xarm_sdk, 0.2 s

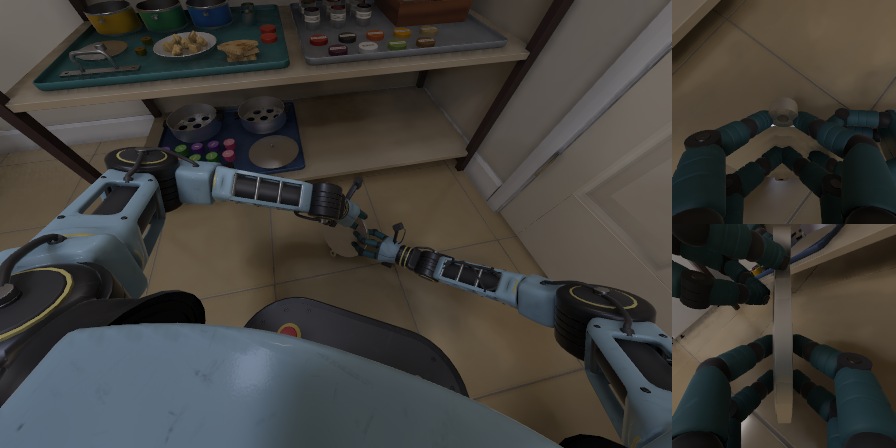R 463 55 106, 25 94 -22, 80 -33 -51, 5, tips 19 -11 130, 19 10 131, -19 10 131, -19 -11 131. L 497 89 171, 51 -17 -85, -38 -93 -4, 16, tips 18 15 130, 19 -17 130, -19 -6 129, -19 3 129. Base. Head 17 57. Camera 119 21 722, 51 16 -84, 30 -96 0
right.set_servo_cartesian([463.2, 54.7, 106.4, -113.7, -56.3, 5.4])
right.set_gripper_position(39)
right.move_thumb(18.6, -11.0, 130.4)
right.move_index(18.6, 10.4, 130.6)
right.move_middle(-18.6, 10.5, 130.6)
right.move_ring(-18.6, -11.0, 130.5)
left.set_servo_cartesian([496.7, 89.5, 170.7, -177.3, -32.1, -23.6])
left.set_gripper_position(118)
left.move_thumb(18.1, 14.9, 129.8)
left.move_index(18.6, -16.8, 130.2)
left.move_middle(-18.6, -6.2, 129.4)
left.move_ring(-18.6, 3.0, 129.5)
base.move(0.0, 0.0, 0.0)
head.move(17.2, 57.4)

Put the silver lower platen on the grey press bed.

right.set_servo_cartesian([463.3, 54.4, 106.6, -113.8, -56.4, 5.4])
right.set_gripper_position(0)
right.move_thumb(18.6, 17.7, 112.5)
right.move_index(18.6, -28.2, 99.9)
right.move_middle(-18.6, -28.1, 99.9)
right.move_ring(-18.6, 28.8, 99.7)
left.set_servo_cartesian([497.0, 89.4, 171.0, -177.6, -32.1, -23.3])
left.set_gripper_position(0)
left.move_thumb(18.1, 15.9, 129.8)
left.move_index(18.6, -15.8, 130.2)
left.move_middle(-18.6, -5.2, 129.4)
left.move_ring(-18.6, 4.0, 129.4)
base.move(0.0, -0.1, 0.0)
